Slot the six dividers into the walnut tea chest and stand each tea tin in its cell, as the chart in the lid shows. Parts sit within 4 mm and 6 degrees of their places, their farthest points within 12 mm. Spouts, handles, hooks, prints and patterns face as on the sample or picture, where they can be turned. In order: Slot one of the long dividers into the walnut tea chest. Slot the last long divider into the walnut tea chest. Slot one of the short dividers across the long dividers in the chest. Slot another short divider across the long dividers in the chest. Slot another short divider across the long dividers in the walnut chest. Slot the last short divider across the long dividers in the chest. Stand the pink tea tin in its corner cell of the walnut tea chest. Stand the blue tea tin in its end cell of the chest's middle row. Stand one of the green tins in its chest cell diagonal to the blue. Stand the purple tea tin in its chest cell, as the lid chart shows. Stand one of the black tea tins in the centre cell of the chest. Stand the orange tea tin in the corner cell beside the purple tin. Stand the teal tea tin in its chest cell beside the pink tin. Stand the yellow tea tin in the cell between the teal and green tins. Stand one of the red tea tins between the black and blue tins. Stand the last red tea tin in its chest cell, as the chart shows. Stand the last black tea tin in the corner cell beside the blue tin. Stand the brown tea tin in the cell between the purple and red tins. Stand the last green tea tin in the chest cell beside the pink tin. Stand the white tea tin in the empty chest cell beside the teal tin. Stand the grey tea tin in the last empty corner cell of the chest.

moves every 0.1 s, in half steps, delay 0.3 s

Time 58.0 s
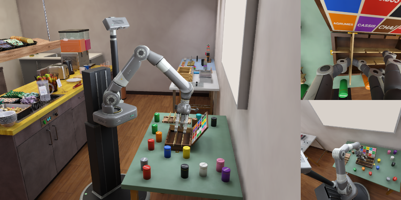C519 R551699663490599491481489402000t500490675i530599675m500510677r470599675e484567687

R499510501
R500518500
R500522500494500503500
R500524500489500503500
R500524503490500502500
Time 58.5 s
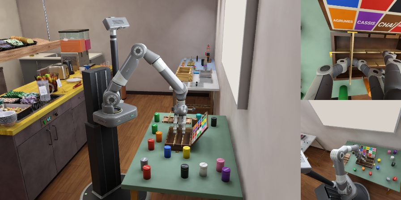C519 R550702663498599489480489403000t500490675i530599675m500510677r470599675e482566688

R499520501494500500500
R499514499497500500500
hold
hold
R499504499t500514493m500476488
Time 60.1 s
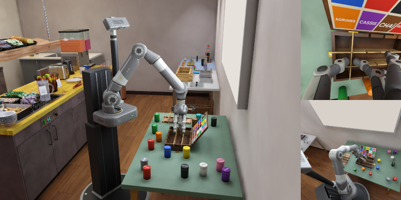C519 R550698665498598482485482403014t500481675i530611667m500518678r470611667e478564692

R472498621504424501500
R473500623504424501500
R473500623503424503500i500501499r500501499
R473500623503424503500
R473500623503424503500
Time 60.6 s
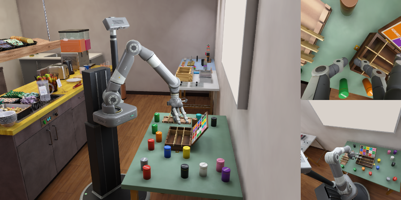C519 R544697694507599486544484412016t500479675i530624658m500519678r470624658e468559695

R476500617503426503500
R479500598503438503500
R484502576503454503500
R490508543503474503500
R498514517501490501500
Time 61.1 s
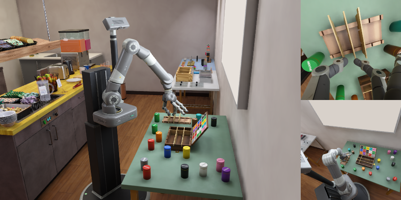C519 R538697724512599493590486458016t500479675i530624657m500519678r470624657e466559698

R500512503
hold
hold
hold
R500518500t500503501m500497501
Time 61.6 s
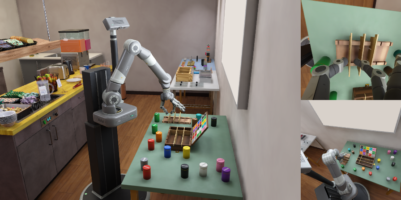C519 R535699735512599497597488480016t500479675i530624657m500519678r470624657e468560701

R500536500501498499500m500496500
R499538499t500504500m500496500
R499526499t500505500m500494500
R499512499t500505500
Rt500505500m500495500
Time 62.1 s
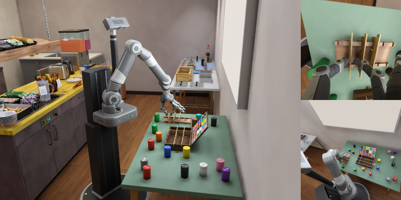C519 R535703735512599498597488480013t500481676i530625657m500517678r470624657e471561702

R500500500t500505500m500494500
R500496500t500505500
R500478500500502500500t500507497i500498502m500488495r500498502
R500454494500504500500t500514492i500493506m500477487r500493506
R502430472499514501500t500521488m500468480
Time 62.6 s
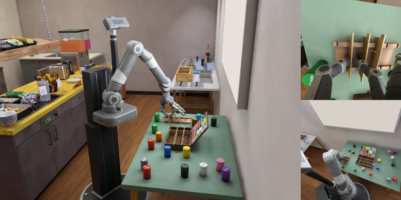C519 R535706735512599498597488480001t500487676i530625657m500511679r470624657e472563703

R508418445499528501500t500520489i500493506r500492506
R515442413499546501500t500521490i500492506m500469482r500492506
R517474388497560503500i500492506r500492506
R520494376496566504500i500492506r500492505
R521500372496568504500i500492505r500492505
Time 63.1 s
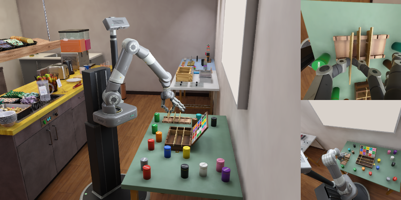C519 R537691727512599496593488465000t500488675i530618663m500509678r470617664e462556695

R521500372496568504500r500492505
R521500372496568504500i500497502r500492505
R520502373496568504500i500496502r500492504
R521502372496566504500
R521500372497566506500i500497501
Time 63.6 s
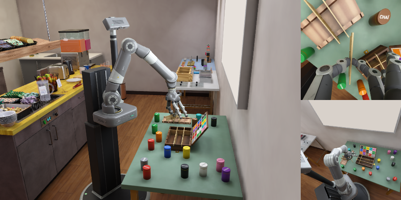C519 R541689696504599489560489421000t500488675i530606671m500509678r470606671e464557691

R520500376499564504500i500497501r500496502
R516500398497554503500i500496502
R512502426499540501500i500495503
R507512460499520501500i500495502
R501520484499508501500
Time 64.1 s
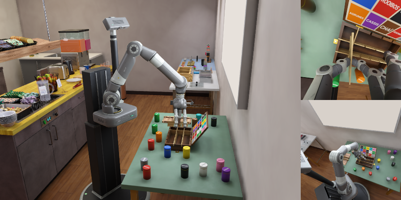C519 R547690658490599490496489401000t500488675i530601673m500509678r470597675e477563683

R500514497
R500504500i500499500
hold
hold
R501504501499498501500
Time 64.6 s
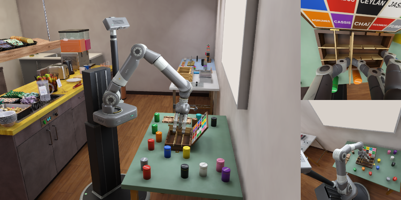C519 R548692650487599491481488403000t500488675i530596676m500509678r470595676e481565682

R501510501497498506500
R503522500500498508500
R504530498500500508500e534524505
R506524497e524518506
R508510500500500497500e509506503
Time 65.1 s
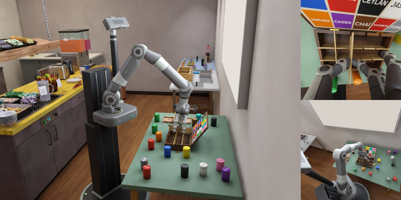C519 R548694650485598490482487402000t500488675i530595676m500509678r470595676e485568682

R503506500498500490500
R497510500497500483500
R493514502496498477500
R493514502496498477500
R496510502497500486500
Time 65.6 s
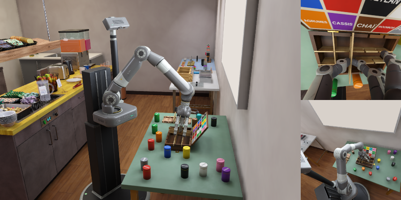C519 R549699650486598489482486403000t500489675i530595676m500509678r470595677e485568683

R499506501
R500510500
R499516499
R500522500499500501500
R501524501494500503500
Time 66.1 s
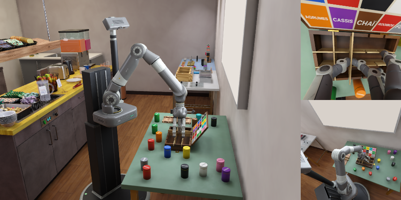C519 R548701650499599486481486403000t500489675i530595676m500509678r470595677e481565684

R501524501493500502500
R501522501494500500500
hold
R500510500
hold
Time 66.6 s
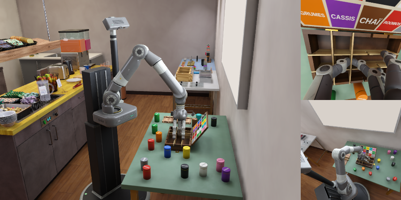C519 R548706650497599483481483403000t500489675i530595676m500509678r470595676e484567686

hold
R500506500t500510495m500483492r500499500
R500502500t500499500m500499500r500500501
Rt500498500m500501500r500501500
R500502500t500497500m500502500r500499500
R500498500t500497500m500503500r500501499
R500490500t500492500i500506497m500507499r500504498
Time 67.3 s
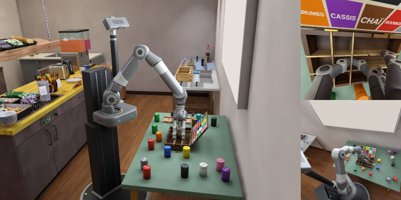C519 R548706650497598482481481404000t500488675i530595676m500511678r470597676e485568687

R499468501500498500500i500519490m500507499r500508496
R497448509500494500500i500520488m500505500r500522486
R497456533500482500500i500516490r500520486
R496476560501468501500i500513490r500516489
R497492591501452501500i500510492r500510492
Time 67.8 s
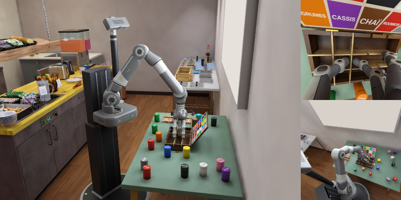C519 R548702651497598482482481403014t500481675i530606671m500518677r470602673e480565687

R497498612503440500500
R493500619503436500500t500500501i500504497
R494500620503434503500r500503497
R497500620503434503500r500504496
R497500620503434503500
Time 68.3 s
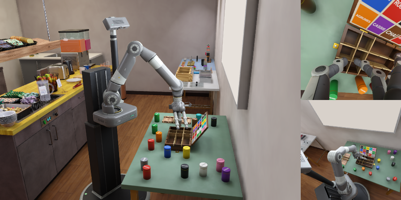C519 R547697670504598483517483403017t500479675i530622659m500519678r470622659e473561690

R494500620503436503500
R496500619503436503500r500503497
R496500619503434503500
R497500615503438503500
R496500595501450501500
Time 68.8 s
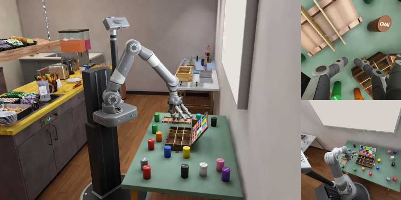C519 R546697703511599489571485432017t500479676i530625657m500519678r470621660e470560695

R498502569503462500500r500503497
R499508540503478500500
R500514514501492501500
R500512503501498501500r500503497
hold
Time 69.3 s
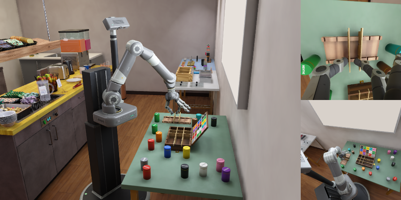C519 R545697732513599497597487479017t500479676i530625657m500519678r470620661e473562700

Rr500503497
Rr500503497
R500502500t500505500m500496500r500506494
R501518499t500506500m500495500
R501534499m500495500
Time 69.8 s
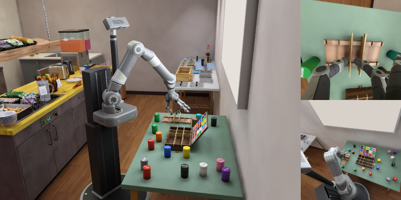C519 R545699733512599497597488481017t500479676i530625657m500519678r470618663e474563700

R501536499500502500500t500506500m500495500
R500526500t500506500m500495500
R499512499t500506500m500495500
R499502499m500495500
R500496500t500507497i500499501m500488495r500504496
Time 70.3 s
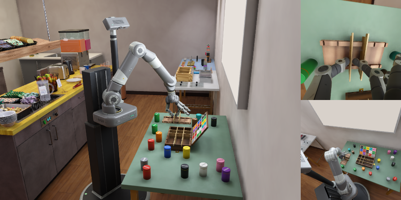C519 R546706733512599497597488480005t500486676i530625657m500513678r470619662e478566702

R499486499t500514492i500495504m500476487r500501499
R500458494500502500500t500521488i500491507m500467480r500497502
R499430483500508500500i500492507m500469482r500495504
R500424456500520500500t500521489i500492506m500468482r500495504
R499438428499534501500i500492506r500497502
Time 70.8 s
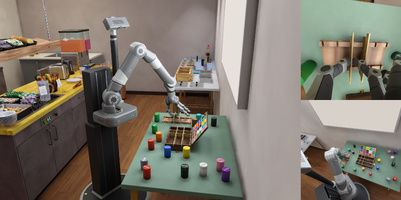C519 R545704733512599497597488480000t500489676i530622660m500510678r470617664e476564701

R501466402497546503500i500492506r500498501
R500488388497552503500i500492505r500498501
R502500381497556503500r500497502
R502500381494558503500i500498501r500495503
R499500381494556503500i500496502r500495503
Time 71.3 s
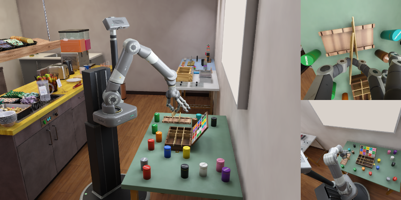C519 R545689715510599493587488452000t500490675i530610669m500510678r470609669e466558693

R500500383497556503500i500495503r500497502
R502500381499556504500r500497501
R502500381497554503500
R502502381497554503500
R499500381499556504500i500499500r500496502
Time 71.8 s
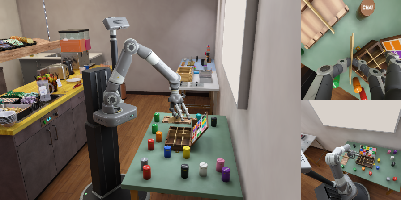C519 R545689685503599488554488417000t500490675i530603673m500510678r470604672e467558689

R500500383499556504500r500495503
R502500390499552504500
R501502411497540503500i500497501
R501504438499528501500
R500510467500516500500
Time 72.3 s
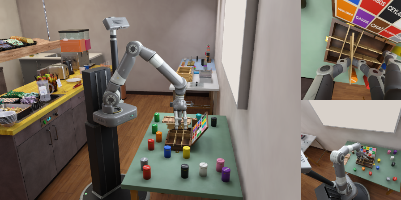C519 R545689649491599489499489401000t500490675i530599675m500510678r470599675e477562680

R500518489i500497501r500500499
R500514497497500500500
hold
Rr500498501
hold
